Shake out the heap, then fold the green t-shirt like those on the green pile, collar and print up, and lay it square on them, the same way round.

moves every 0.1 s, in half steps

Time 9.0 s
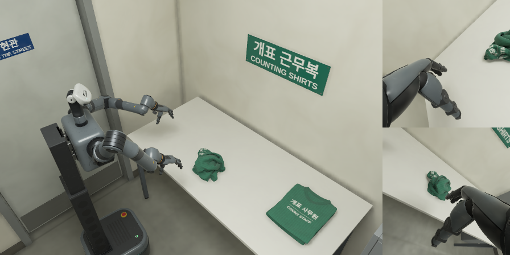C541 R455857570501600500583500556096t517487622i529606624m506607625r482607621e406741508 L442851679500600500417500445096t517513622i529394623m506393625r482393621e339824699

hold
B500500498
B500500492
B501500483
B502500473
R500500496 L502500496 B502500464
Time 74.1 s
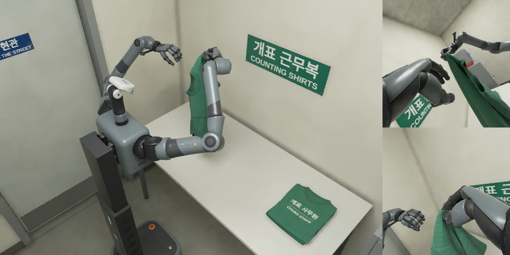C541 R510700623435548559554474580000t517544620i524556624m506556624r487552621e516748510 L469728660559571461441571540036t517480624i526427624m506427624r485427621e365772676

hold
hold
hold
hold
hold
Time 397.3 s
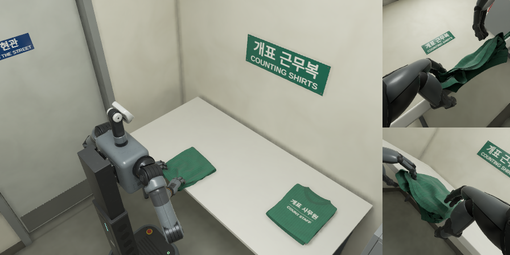C541 R463906574521589540541454579072t517502624i528591625m506591625r483591621e466843456 L438918619577557528446582481055t517489624i527418625m506418625r484417621e327850621

R518504516511500494500
R512504511508500497500
R506502505
hold
hold
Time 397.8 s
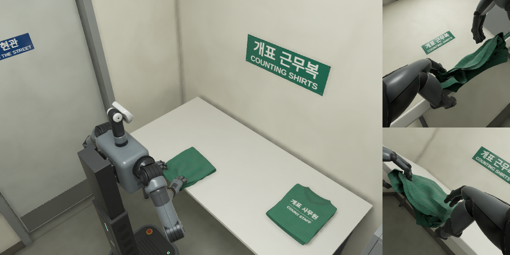C541 R467907577525585547540447575072t517502624i528591625m506591625r483591621e467845458 L438918619577557528446582481055t517489624i527418625m506418625r484417621e327850621

R500502500503500497500
R500506500505500497500 L501502501
R500510500508500497500
R500512500510500495500
R500516500512502492500 L500502500500500497500
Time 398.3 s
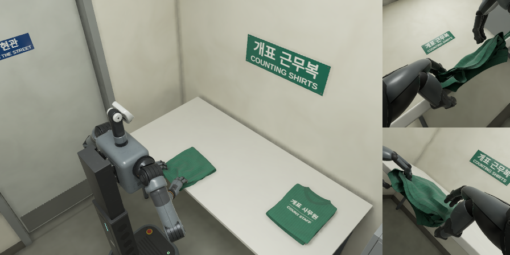C541 R467909577527581552538442572072t517502624i528591625m506591625r483591621e468846459 L438918619577557528446582481055t517489624i527418625m506418625r484417621e327850621

R500516500514500491500
R500518503515500492500
R500518503514500494500 L500504500i500501500
R499518501515500492500
R500518500515500492500i500499500r500498500 L500502500501500499500t500499500r500502500
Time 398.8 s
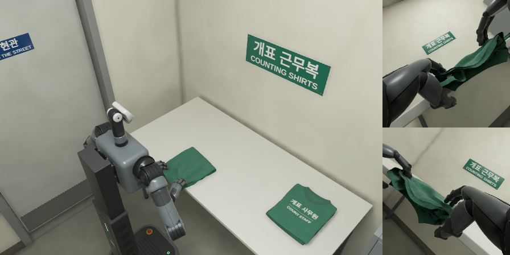C541 R467913578533571562533430563072t517502624i528591625m506591625r483591621e469849463 L438918619578556528448583481055t517489624i527418625m506417625r484417621e328851621

R499520501515500492500t500504500i500497500m500499500r501494500 Lm500501500r500501500
R502520504516500491500t500502500i500498500m500498500r500499500 L501502499500500497500i500501500r500502500
R499520504518500489500t500503500i500498500r500495500 L500502497501500496500t500496500i500503500r500505500
R500516503518500489500i500497500m500498500r500498500 L499502499501500496500t500498500i500502500m500502500r500502500
R502510504519500490500t500503500m500499500r500495500 L499504499502500491500t500497500m500501500r500504500
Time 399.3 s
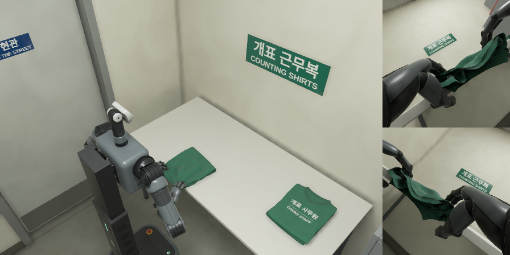C541 R468918579539557572526418550067t517505624i527588625m506589625r484586621e468855470 L438918619580553529450585482052t517486624i527418625m506418625r485421621e329852621

R502508507519500490500t500510500i500494500m500497500 L498502496505500488500t500492499i500506499m500503499r500503500
R503506508516500491500t500504500m500495500r500497500 L498502496506500487500t500497500i500505500m500505500r500502500
R503502505514500494500t500504500i499495500m500495500r500496500 L498500496505500488500t500498500i500505500r500502500
R503500505511500494500t500503500i500496500m500495500 L498500496504500490500i500504500m500504500r500502500
R502498504507500495500m500495500 L498500496502500491500t500498500i500502500m500501500r500503500
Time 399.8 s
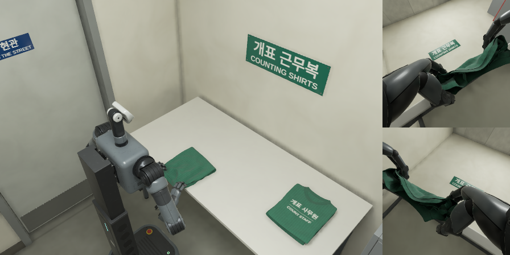C541 R469918581543542580520409537054t517512624i527581625m506584625r484581621e467859476 L437918618585543531460590485044t517482623i526422625m506422625r485424621e332855619

Ri500498500m500499500r500496500 Lt500491499i500504500m500502500r500503500
Rt500509499i500494499m500497499r500495500 Lt501485497i499508499m500504499
R501500501500500500500t500501500i500499500m500499500r500498500 Lt501486497i499508499m500505499r500503500
Rt500506500i500496500m500496500r500496500 L500500500t500493499r500504500
Rt500496500i500502500m500499500r500503500 Lt500501501i500504500m500503500r500504500
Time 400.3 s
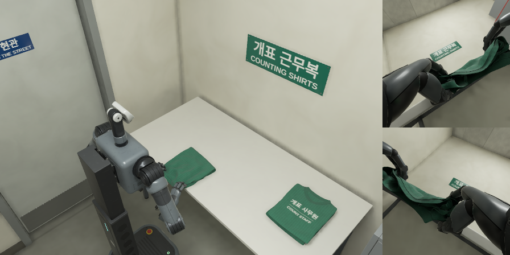C541 R469918581543540581519409536045t517518624i526578624m506580625r485576621e467859477 L437918617586540531462592486025t518467621i526427624m506425624r485428621e333855619

R500500500i500502500m500499500 Lt499504502i500503500r500503500
Lt500505501r500503500
Lm500502500r500503500
Lt500503501i500502500
Rm500499500 Lt500502501
Lt500502501
Li500502500
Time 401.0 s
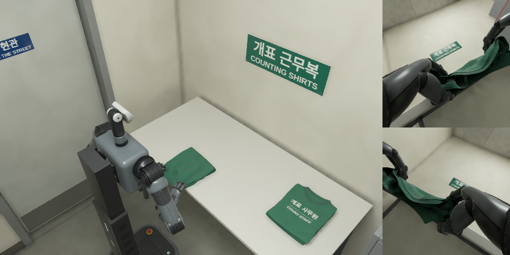C541 R469918581543541581519409536048t517515623i527579624m506579625r485579621e467859477 L437917617586540531462592486032t517475624i526426625m506426625r485431621e333855619

Rt500503500i500497500m500497500r500497500
R501498501t500504500i500498500m500499500r500495500 L500498503t500502500r500501500
R501496501t500501500i500499500r500498500 L501496501500500503500i500504500m500504500r500500499
R501494501499500501500t500503500i500496500m500495500r500497500 L501494501t500497500i500502500m500501500r500502500
R500494503t501509499i500495500m500496499r500497500 L501494501499500501500t500490498i500505499m500502499
R500492503499500501500t501521496i499489498m500494498r500496500 L501494501499500501500t501481495i499510497m500504498r500502500
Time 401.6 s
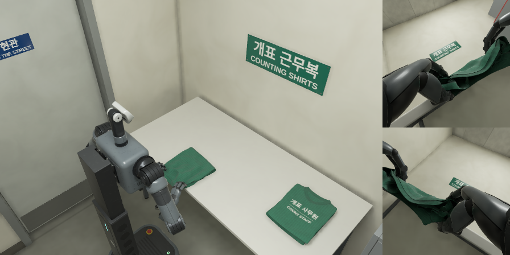C541 R469917582543541580519409537039t517520623i526575624m506575625r485574621e467859476 L438916617585541531461591486028t517472623i526429625m506428624r486432621e332854619

R501492501t502530492i499484497m500491498r500496500 L501492501t502475491i499514496m500507498e490496496
R500494500t502524492i499485496m500491498r500495500 L501492501500500503500t503478491i499514496m500507498r500501500
R499494501499500501500t502516495i499488498m500491499r501494500 L503494500t502485494m500506499r500502500
R500494503i499489497m500492499r501494500 L501496501i499512497m500506499r500503500
R501494501497500500500t501511497i499488497m500492499r500495500 L501496501499500501500t502488495i499513497m500506499
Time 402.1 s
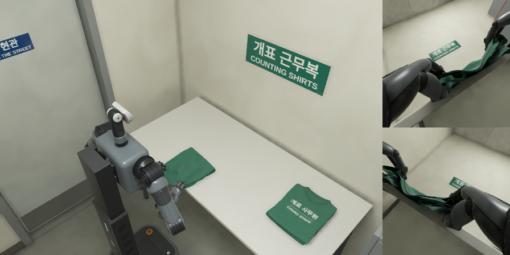C541 R469915582542543580520410537007t518542619i525565623m506567623r486566621e468858475 L438914618585543531460590486005t518456619i525435623m506433623r486434621e330853619

R501494501t501512495i499486496m500491498r500495500 L500496500t502487494i499514496m500507498r500503500
R501494501t501513495i499486496 L501496499499500501500t502486494i499515496r500503500
R500494503499500501500t502514494i499485495m500491497r500496500 L500498500500500503500
L500500500500500503500t502485493m500507498r500502500
R500496500499500501500i499485495m500491497 L500500500i499515495r500502500
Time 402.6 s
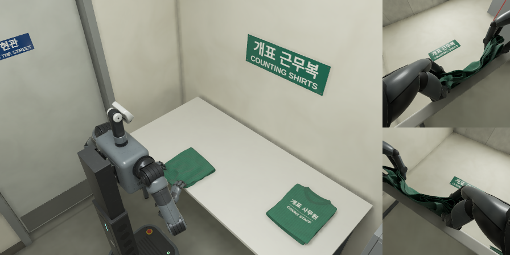C541 R469913583542544579521410539005t518542619i525564624m506565624r486561621e468857474 L438913618584544531458590485004t518456619i525436624m506435623r486437621e329853620

Rt502515493 L500500500499500501500t502484493i499516495m500507498
Rr500499499
R500500500497500500500i499484495m500491497 L499500499499500501500m500507498r500502499
Rt502516494r500499500 Lt502483492
R500500500500500500500r500499500 Li499517494m500508497
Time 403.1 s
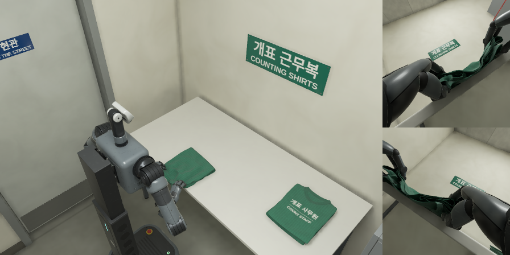C541 R469913583542545579521411540005t518542620i525563624m506564624r486559621e469856473 L438913617584545531458589484004t518456620i525436625m506435624r486439621e329852620

Rt502517493i499483494m500490497r500498500 Lr500502500
Rt502517492r500498500
Rm500489496r500498500
Rt502518492i499482494
hold
Rr500499500 Le492502488
Rm500489496 Le487504475
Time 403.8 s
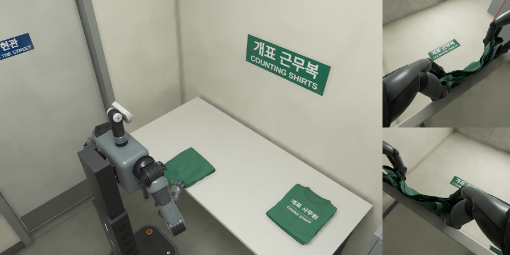C541 R469913583542545579521411540005t518542620i525563625m506563625r487557621e469857473 L438913617584545531458589484004t518456620i525436625m506435624r486440621e328852619

R500498500i499482493r500498500 L500498500e486502477
R500490500499500501500 L501490501500500503500e490494493
R503480503496500502500t502519491 L501480501499500504500e489486509
R506468505495498503500 L504468504497500506500e484480515
R507456507493498505500 L509456505498500509500e478476513
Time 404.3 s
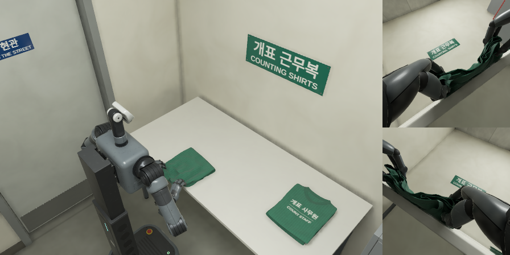C541 R469909583541548578522412542004t518542620i525563625m506563625r487556621e470854471 L439909618582548530455588484003t518455620i525436625m506436624r486440621e325850618

R512446508490500505500 L512446508498500509500m500508497e474470511
R513442509490500505500 L512442511496500510500t502483492e474468511
R516440512490500505500 L515440513496500510500e477470511
R519440517490500505500 L518440516496500510500r500501500e479474508
R521442519490500505500m500489495 L521440519496500510500
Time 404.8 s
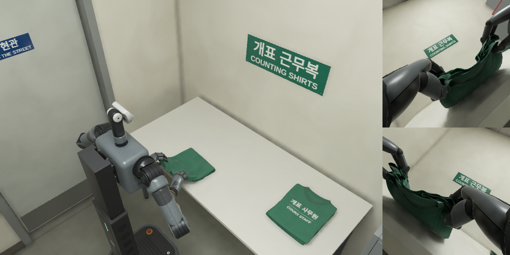C541 R473894586538557573526418550004t518542620i525563625m506563625r487556621e474847464 L442894621577557529447582481002t518455620i525436624m506436624r486441621e318843621

R521442519490500505500i498482493 L521442519495500512500
R524442518489500506500 L524442518496500510500
R525442520489500506500 L524442518496500510500i499517494
R525444520490500505500 L524442518496500510500
R524446521490500505500 L525444520495500512500
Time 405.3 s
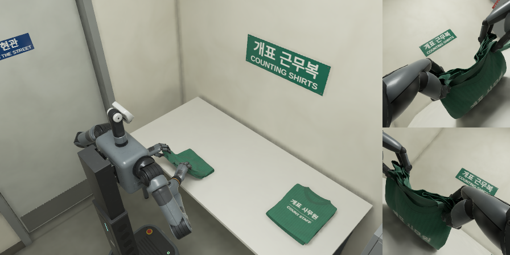C541 R479879591535566567531425559004t518542620i525563625m506562625r487556621e476843461 L448879626571566526438575478002t518455620i525437624m506437624r486441621e315840619

R524446521490502505500 L527444521495498512500
R527444521490502505500 L525442523498498509500
R528446522489500506500t502520491 L527442524498500509500
R528448525489500506500e540488525 L530446524498500511500
R528448528489500506500e548484530 L530450527496500513500
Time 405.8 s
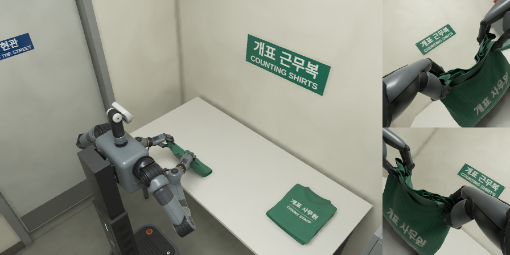C541 R485866596531573560534432565004t518542621i525563625m506562625r487555621e481842465 L454866631564573523431568475002t518456620i525437624m506437624r486441621e319842623

R528448525488500505500e551480532 L527450527496498513500
R527446521488500505500e553478534 L527448524496498513500
R527444521490500505500e552474535 L527446521496500513500
R525444523490500505500e549470538 L527444521496500510500
R526446525489500506500e548466540 L527444524496498510500
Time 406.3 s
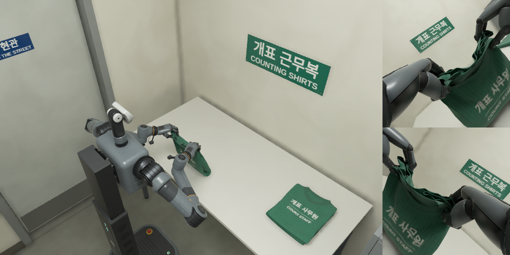C541 R493851603527581552538442572004t518542621i525562625m506562625r487555621e495836474 L462851638555581520423558473003t518456620i525437624m506437624r486441621e330830644

R526446525489500506500e546464541 L526444525496498513500
R524448521490500505500 L524448521496500510500
R516462512493500502500 L516462512497500506500t503481491
R507478504496500502500 L507478504499500504500
R501486501i499482494 L501484501
